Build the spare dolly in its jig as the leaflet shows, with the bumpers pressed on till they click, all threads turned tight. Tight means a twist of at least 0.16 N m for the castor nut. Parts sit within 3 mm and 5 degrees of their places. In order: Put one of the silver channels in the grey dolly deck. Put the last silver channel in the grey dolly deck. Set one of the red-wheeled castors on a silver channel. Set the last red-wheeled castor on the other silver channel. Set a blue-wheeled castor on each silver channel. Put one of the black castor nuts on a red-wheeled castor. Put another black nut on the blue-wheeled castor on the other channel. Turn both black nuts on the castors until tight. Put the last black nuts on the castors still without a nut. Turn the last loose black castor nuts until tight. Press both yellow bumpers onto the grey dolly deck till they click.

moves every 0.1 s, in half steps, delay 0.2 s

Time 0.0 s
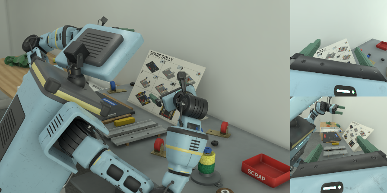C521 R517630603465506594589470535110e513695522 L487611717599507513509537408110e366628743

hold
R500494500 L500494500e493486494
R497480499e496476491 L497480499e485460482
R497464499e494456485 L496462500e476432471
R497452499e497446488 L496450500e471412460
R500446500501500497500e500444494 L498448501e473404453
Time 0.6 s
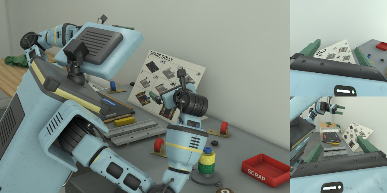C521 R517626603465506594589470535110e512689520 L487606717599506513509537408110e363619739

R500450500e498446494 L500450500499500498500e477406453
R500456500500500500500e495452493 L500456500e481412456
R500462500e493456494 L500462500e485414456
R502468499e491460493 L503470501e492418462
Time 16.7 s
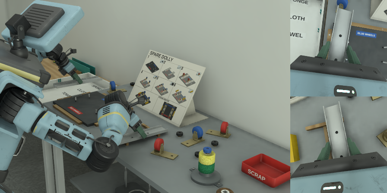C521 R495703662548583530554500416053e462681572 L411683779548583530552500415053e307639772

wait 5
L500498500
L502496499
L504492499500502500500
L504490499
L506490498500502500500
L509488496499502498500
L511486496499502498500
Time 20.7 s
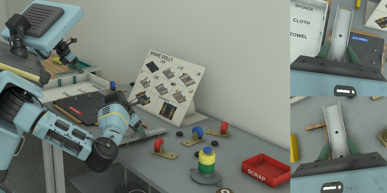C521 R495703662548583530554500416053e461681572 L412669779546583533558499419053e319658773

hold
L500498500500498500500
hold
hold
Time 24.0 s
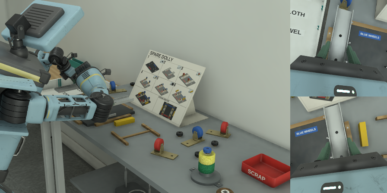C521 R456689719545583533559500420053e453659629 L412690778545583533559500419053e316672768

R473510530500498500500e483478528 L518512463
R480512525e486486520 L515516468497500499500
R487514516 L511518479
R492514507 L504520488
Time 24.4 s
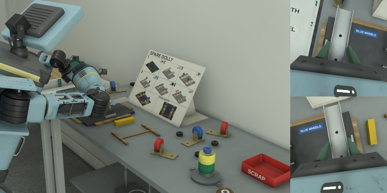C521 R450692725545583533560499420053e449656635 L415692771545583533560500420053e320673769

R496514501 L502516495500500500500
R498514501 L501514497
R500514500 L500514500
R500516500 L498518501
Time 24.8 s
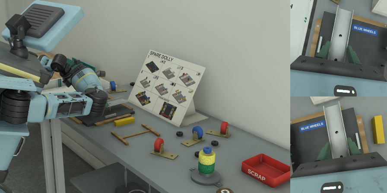C521 R449695727545583534561499420053e448658636 L417696768545583533560499420053e321675768

R500520500 L498520501
R500526500 L498526501
R500524500 L498524501
R500518500 L500520500
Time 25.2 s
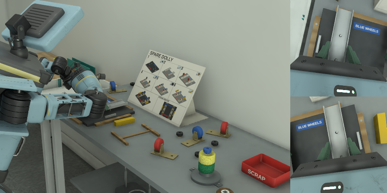C521 R449699727545583534561500420053e448660635 L417700768545583533560499420053e319677766

R497510499 L501510502
hold
L498500501
hold
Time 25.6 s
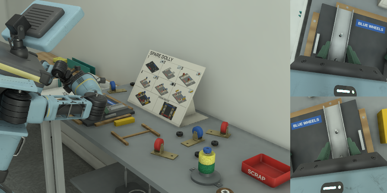C521 R449703727545583534560500420053e447661635 L417704768545583533560499420053e319678766

R500500500500500500511 L498500501501500502511
hold
R498498501 L498496501
R497488499 L497486497
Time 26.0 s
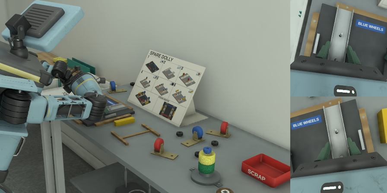C521 R449703727545583534561500420061e447661635 L417704769545583533560499420059e319678766

R497472493 L495472493
R502452478 L502450484
R508440460498500501481 L512432476
R523452448 L526434468500496500500
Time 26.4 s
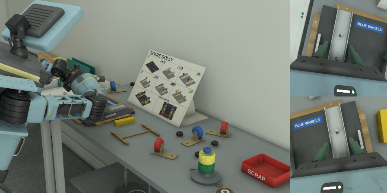C521 R448699726545583534561500420064e449659634 L416699768545583533560500420064e321676767

R534472439500498500500 L540446465500494500500e596522503
R539482435 L548454464500494500500e607526495
R541486435500496500500 L552456463501492497500e610518491
R544488436500494500500 L554456462501490497500e610502491
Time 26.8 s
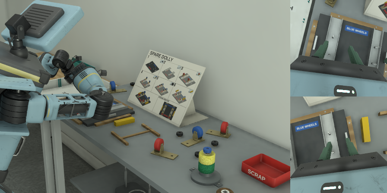C521 R454689714544583534561500421045e458656623 L423686760544583534562499422064e340678769

R543488434500494500500 L556456461501488497500e598462504
R545490433500494500500 L558456462501486497500e584422517
R545492433498494501500 L556458463502484499500e577406517
R544492431498494501500 L558460462502484499500e578404506
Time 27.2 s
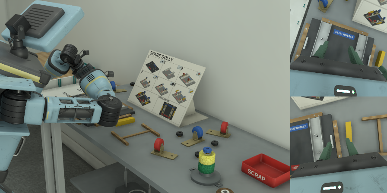C521 R463686699543583536565500424045e466656607 L435676752542582538568499427064e361671769

R550492425500492500500 L563456458501484497500e580404495
R556494418501492502500 L571450451501482497500e588402478
R561492409501490502500 L576448447503480497500e594402461
R565492404500490500500 L577448449503480497500e588408451
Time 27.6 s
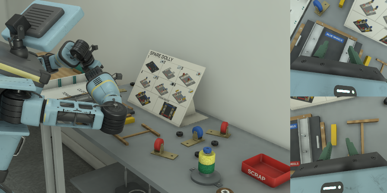C521 R473685683541583538569500427045e471656587 L448667743538581545577500436064e380650768

R568492398500490500500 L568454454503478497500e577418444
R568490398500490500500 L555460464503478497500e561432446
R568490398500490500500 L541470473504482499500e543448455
R566492399500488500500 L529480480502486499500e529462465
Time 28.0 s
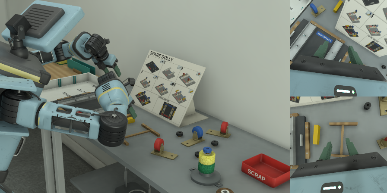C521 R488683662538583542574500433045e470654561 L464656732531579553586500450064e397632757

R565492402498488501500 L518486486499490498500e518472476
R561492409500490500500 L510492494e506480489
R551494422500490500500 L504498499500500500500e502488495
R542492436500490500500
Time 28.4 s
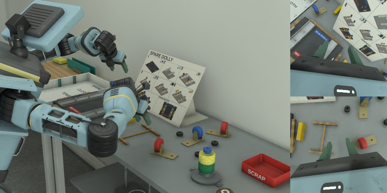C521 R502681640534583544579500439045e463652541 L470652728526578557591500458064e401625751

R530498452500490500500 L500500500
R523500465500492500500
R515498479
R508498488
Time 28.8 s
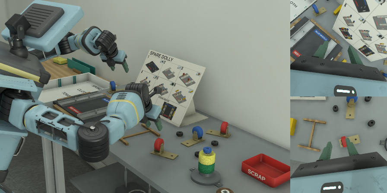C521 R510680627531583547584500445045e459650534 L470652728526578557591500458064e401625751

L500500500
hold
R500500500500498500500
hold
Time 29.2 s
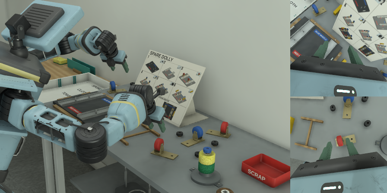C521 R512679625531583547584500446045e459650533 L470652728526578557591500458064e401625751

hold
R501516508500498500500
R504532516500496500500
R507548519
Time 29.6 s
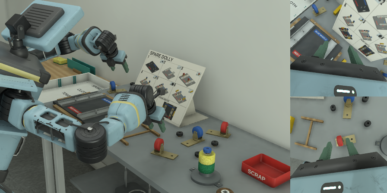C521 R512679625530583548585500447045e459650533 L470652728526578557591500458064e401625751

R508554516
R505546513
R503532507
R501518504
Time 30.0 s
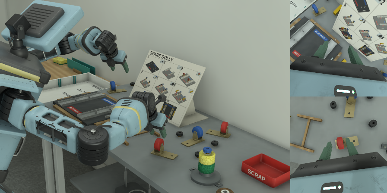C521 R514690629529583548585500448045e460655536 L470652728526578557591500458064e401625751

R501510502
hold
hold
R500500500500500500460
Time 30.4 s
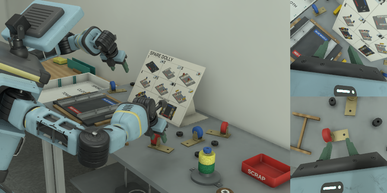C521 R514693629529583548585500448045e460656537 L470652728526578557591500458064e401625751

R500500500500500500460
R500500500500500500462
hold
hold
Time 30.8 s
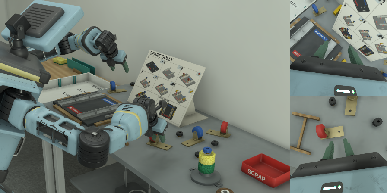C521 R514693629529583548585500448016e460656537 L470652728526578557591500458064e401625751

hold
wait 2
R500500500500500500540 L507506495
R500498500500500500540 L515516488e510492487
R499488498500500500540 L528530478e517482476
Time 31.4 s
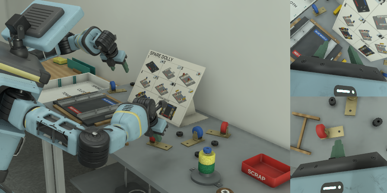C521 R514693629529583548585500448000e460656537 L470652728526578557591500458064e402625750

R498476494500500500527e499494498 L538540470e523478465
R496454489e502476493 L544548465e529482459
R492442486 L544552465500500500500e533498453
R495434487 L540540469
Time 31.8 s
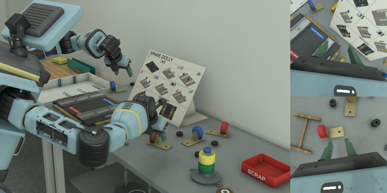C521 R513690629529583548585500448045e460654536 L477660723526578557591500458064e406621743

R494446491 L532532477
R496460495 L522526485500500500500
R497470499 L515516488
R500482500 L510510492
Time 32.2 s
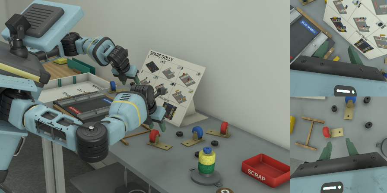C521 R512677626530583548585500448045e460649534 L485668717526578557591500459064e412624736

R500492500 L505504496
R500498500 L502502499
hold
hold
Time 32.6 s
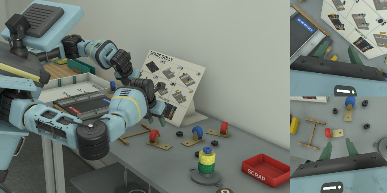C521 R512674626529583548585500448045e460648534 L486670716526578557591500459064e413625735

hold
R498504511
R495506526
R490512547500502500500
R486516563500504500500
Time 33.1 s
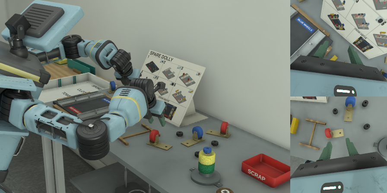C521 R512674628529583548585500448045e461648536 L486670715526578557591500458064e413625735

R485518566500506500500
R488514556
R490510540502504499500
R494508528
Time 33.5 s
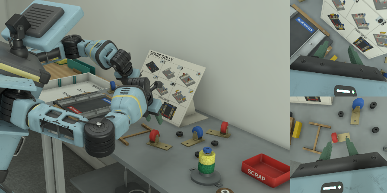C521 R509677641531583547584500445045e465651546 L486670716526578557591500458064e413625735

R496504517
R499502509
hold
R500500500
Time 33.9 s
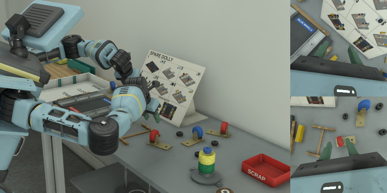C521 R508679646531582547583500444045e467652549 L486670716526578557591500458064e413625735

hold
hold
R503518501
R504536505
R508550510
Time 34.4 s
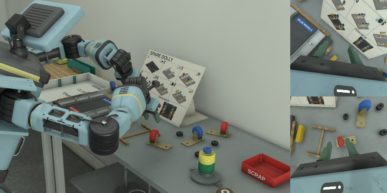C521 R508680646532582547583500444045e467652549 L486670716526578557591500458064e413624735

R509552512
R506546510499502498500
R503532507
R502518506500500500500
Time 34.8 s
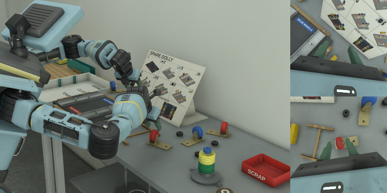C521 R510691648532582547583500444045e466657551 L486670716526578557591500458064e413625735

R503510501
hold
hold
R500500500500500500460
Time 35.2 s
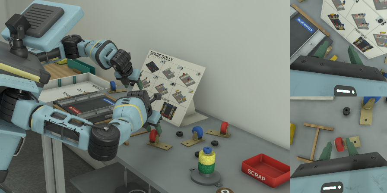C521 R510693649532582547583500444045e466658552 L486670716526578557591500458064e413625735

R500500500500500500460
R500500500500500500460
R500500500500500500472
hold
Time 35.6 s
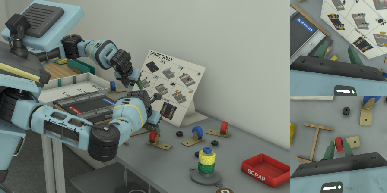C521 R510693649532582547583500444022e466658552 L486670716526578557591500458064e413625735

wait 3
R500486500e504486499
R500470500
R500442500
R498422501
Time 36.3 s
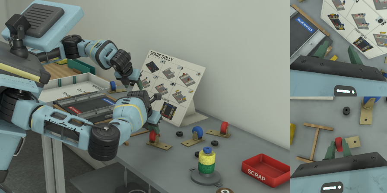C521 R510692649532582547583500444022e467656552 L487670716526578557591500458064e413625735

R501420502
R500434500
R500452500
R500466500
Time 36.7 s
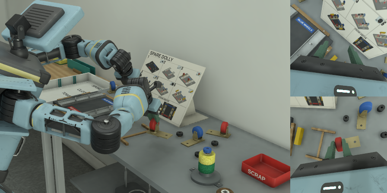C521 R510677649532582547583500444022e468650553 L486670716526578557591500458064e413625735

R500480500
R500488500
hold
hold
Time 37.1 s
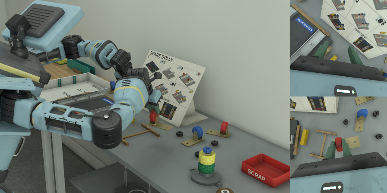C521 R510671649532582547583500444022e469648554 L486670716526578557591500458064e413625735

hold
B501499500
B504496500
B507492500
B511488500
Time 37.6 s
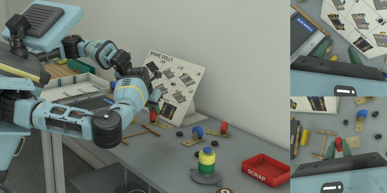C521 R510670649532582547583500444022e470648553 L487670715526578557591500458064e414625734

B515484500
B518480500
B521476500
B524473499
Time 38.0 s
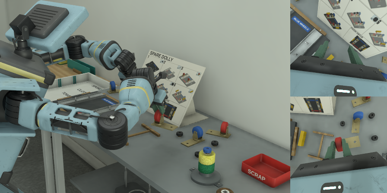C521 R517670646532582547583500444022e478648549 L494670712526578557591500458064e422625731

B527471499
B529468500
B531466500
B532465500
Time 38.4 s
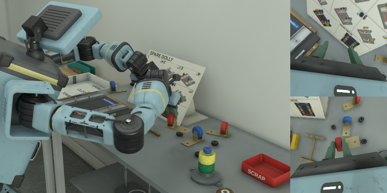C521 R532670638532582547583500444022e493648542 L509670705526578557591500458064e437625723

B534463499
B534462499
B534462500
B534463500
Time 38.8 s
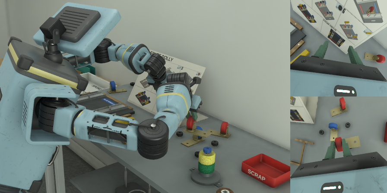C521 R551670629532582547583500444022e513648533 L528670696526578557591500458064e457625714

B534463500
B533464499
B532465499
B530467500
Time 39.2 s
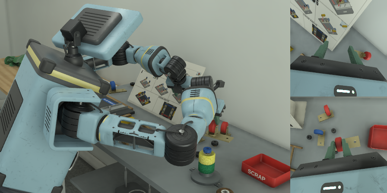C521 R572670620532582547583500444022e533648523 L549670686526578557591500458064e477625705

B528470500
B525473500
B522475500
B519478500
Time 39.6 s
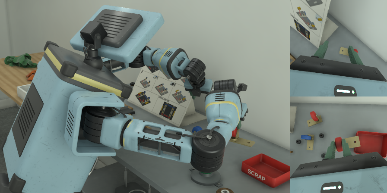C521 R589670611532582547583500444022e549648515 L566670678526578557591500458064e494625697

B516482499
B513486499
B509490500
B505495500
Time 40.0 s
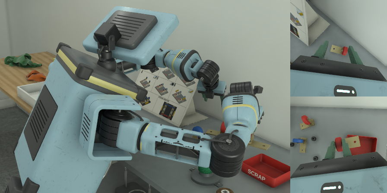C521 R600670606532582547582500443022e559648510 L577670672526578557591500458064e504625692

hold
hold
hold
hold
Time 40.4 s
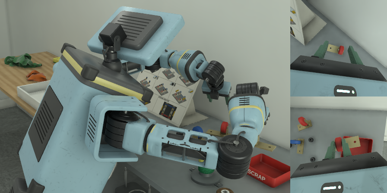C521 R602670605532582547582500443022e561648510 L580670671526578557591500458064e506625691

hold
L505510496500500500481
L512520491
L519530484
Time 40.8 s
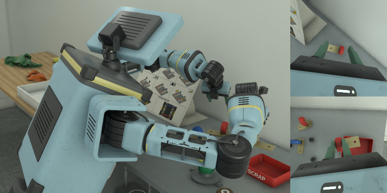C521 R602670605532582547582500443022e561648510 L580670671526578557591500458064e506625691

L523534482
L521532483
L515524490
L509514494
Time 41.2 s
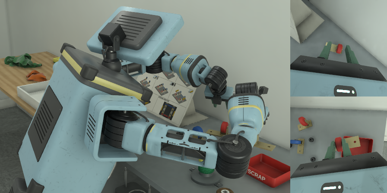C521 R602670605532582547582500443022e561648510 L584677668526578557591500458045e509629685

L503508497
L501502497
hold
hold
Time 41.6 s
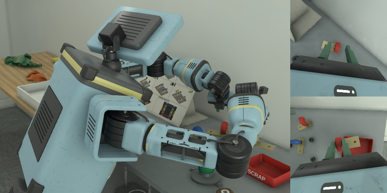C521 R602670605532582547582500443022e561648510 L585680667526578557591500458045e510631684

hold
hold
hold
L498498501
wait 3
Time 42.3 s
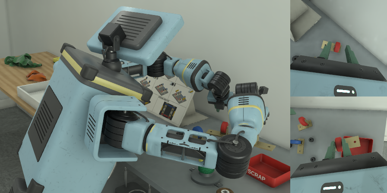C521 R602670605532582547582500443022e561648510 L585679667527578557591500458045e510630684

L500512500500506500500
L501526502500510500500
L502538506500508500500
L506546509500506500500
L506546510500504500500
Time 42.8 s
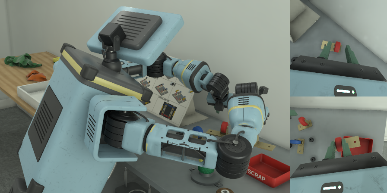C521 R602670605532582547582500443022e561648510 L586683667529578556589500454045e510633686

L506540510
L504530509
L502520506
L501512504
